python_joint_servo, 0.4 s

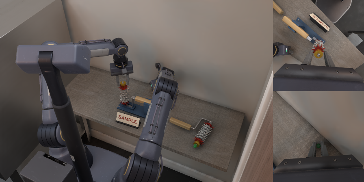R joints -15 73 -6 52 7 36 136, 701 27 17, 33 38 -87, 76 -65 0, 14. L joints 12 41 43 84 -45 79 77, 510 132 182, 0 0 -100, -59 81 0, 38. Torso joints 511. Base. Camera -430 -478 1192, 63 36 -69, 46 -89 -4
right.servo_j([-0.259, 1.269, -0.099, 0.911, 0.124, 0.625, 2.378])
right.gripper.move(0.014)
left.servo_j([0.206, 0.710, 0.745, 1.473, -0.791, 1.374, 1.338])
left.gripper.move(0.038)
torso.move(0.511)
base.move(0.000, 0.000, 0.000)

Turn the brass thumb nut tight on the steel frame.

right.gripper.move(0.000)
left.servo_j([0.099, 0.658, 0.561, 1.474, -0.681, 1.311, 2.200])
